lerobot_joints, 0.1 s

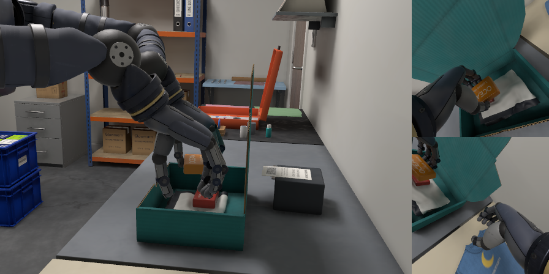R joints 74 55 -79 95 70 -53 18, 611 -251 161, 0 0 -100, 91 41 0, 40, tips 15 19 124, 21 74 126, 4 75 125, -12 75 121, -27 77 109. L joints 82 16 -97 90 45 -77 87, 591 0 123, -1 0 -100, -100 -8 1, 47, tips 15 -14 124, 21 -76 125, 4 -76 125, -13 -74 121, -28 -72 109. Torso joints 719. Base. Camera 708 -820 386, -12 96 -24, 99 13 3
{"right_j1.pos": 73.7, "right_j2.pos": 55.4, "right_j3.pos": -78.5, "right_j4.pos": 94.9, "right_j5.pos": 69.8, "right_j6.pos": -52.9, "right_j7.pos": 17.9, "right_grip.pos": 42, "right_thumb_x.pos": 15.2, "right_thumb_y.pos": 19.3, "right_thumb_z.pos": 124.4, "right_index_x.pos": 21.1, "right_index_y.pos": 74.4, "right_index_z.pos": 125.6, "right_middle_x.pos": 3.9, "right_middle_y.pos": 74.6, "right_middle_z.pos": 125.2, "right_ring_x.pos": -12.3, "right_ring_y.pos": 75.1, "right_ring_z.pos": 121.1, "right_little_x.pos": -27.1, "right_little_y.pos": 76.6, "right_little_z.pos": 109.5, "left_j1.pos": 81.8, "left_j2.pos": 15.8, "left_j3.pos": -97.0, "left_j4.pos": 89.8, "left_j5.pos": 44.7, "left_j6.pos": -76.7, "left_j7.pos": 87.2, "left_grip.pos": 49, "left_thumb_x.pos": 15.5, "left_thumb_y.pos": -14.1, "left_thumb_z.pos": 124.4, "left_index_x.pos": 20.8, "left_index_y.pos": -76.3, "left_index_z.pos": 125.2, "left_middle_x.pos": 4.2, "left_middle_y.pos": -75.6, "left_middle_z.pos": 125.4, "left_ring_x.pos": -12.6, "left_ring_y.pos": -74.3, "left_ring_z.pos": 121.5, "left_little_x.pos": -27.9, "left_little_y.pos": -71.9, "left_little_z.pos": 109.1, "t1.pos": 719.4, "forward.pos": 0.0, "left.pos": 0.0, "turn_left.pos": 0.0}

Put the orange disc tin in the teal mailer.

{"right_j1.pos": 73.7, "right_j2.pos": 55.3, "right_j3.pos": -78.5, "right_j4.pos": 94.9, "right_j5.pos": 69.8, "right_j6.pos": -52.9, "right_j7.pos": 17.9, "right_grip.pos": 42, "right_thumb_x.pos": 15.2, "right_thumb_y.pos": 18.9, "right_thumb_z.pos": 124.4, "right_index_x.pos": 21.1, "right_index_y.pos": 74.3, "right_index_z.pos": 125.6, "right_middle_x.pos": 4.1, "right_middle_y.pos": 74.9, "right_middle_z.pos": 125.0, "right_ring_x.pos": -13.1, "right_ring_y.pos": 74.3, "right_ring_z.pos": 122.0, "right_little_x.pos": -27.1, "right_little_y.pos": 76.7, "right_little_z.pos": 109.5, "left_j1.pos": 79.3, "left_j2.pos": 9.5, "left_j3.pos": -97.1, "left_j4.pos": 82.1, "left_j5.pos": 43.3, "left_j6.pos": -72.8, "left_j7.pos": 83.8, "left_grip.pos": 33, "left_thumb_x.pos": 14.9, "left_thumb_y.pos": -33.1, "left_thumb_z.pos": 121.4, "left_index_x.pos": 20.7, "left_index_y.pos": -65.8, "left_index_z.pos": 123.4, "left_middle_x.pos": 4.3, "left_middle_y.pos": -70.2, "left_middle_z.pos": 124.3, "left_ring_x.pos": -12.2, "left_ring_y.pos": -71.1, "left_ring_z.pos": 121.5, "left_little_x.pos": -27.8, "left_little_y.pos": -72.3, "left_little_z.pos": 109.1, "t1.pos": 719.3, "forward.pos": 0.1, "left.pos": 0.0, "turn_left.pos": 0.0}
